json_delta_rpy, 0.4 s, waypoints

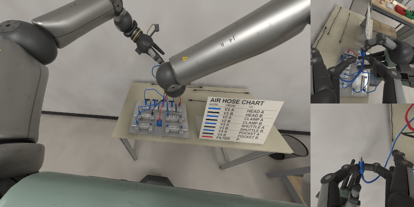R 638 -13 1263, 96 7 -26, -27 24 -93, 6, tips 0 -14 129, 23 78 145, 0 10 131, -23 79 145. L 640 26 1292, -12 -74 -67, -96 -8 25, 30, tips 0 25 145, 23 -101 131, 0 -22 146, -23 -103 129. Base. Head 6 49. Camera 135 9 1554, 65 7 -76, 10 -99 0

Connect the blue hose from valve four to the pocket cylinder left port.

{"right": {"position": {"x": -5.6, "y": 1.3, "z": 3.3}, "rotation": {"roll": 0.0, "pitch": -0.2, "yaw": 0.1}, "grip": 0.00, "thumb": {"thumb_x": 0.0, "thumb_y": 15.4, "thumb_z": -10.7}, "index": {"index_x": 0.0, "index_y": -0.1, "index_z": 0.1}, "middle": {"middle_x": 0.0, "middle_y": -25.2, "middle_z": -19.4}, "ring": {"ring_x": 0.0, "ring_y": -0.1, "ring_z": 0.1}}, "left": {"position": {"x": -5.3, "y": 1.1, "z": 3.4}, "rotation": {"roll": -0.1, "pitch": -0.2, "yaw": 0.0}, "grip": 0.24, "thumb": {"thumb_x": 0.0, "thumb_y": 0.6, "thumb_z": -0.7}, "index": {"index_x": 0.0, "index_y": -2.2, "index_z": -2.2}, "middle": {"middle_x": 0.0, "middle_y": -0.3, "middle_z": 0.1}, "ring": {"ring_x": 0.0, "ring_y": -0.5, "ring_z": 0.4}}, "base": {"forward": 0.1, "left": 0.0, "turn_left": 0.0}, "head": {"pan": 0.1, "tilt": -0.1}}
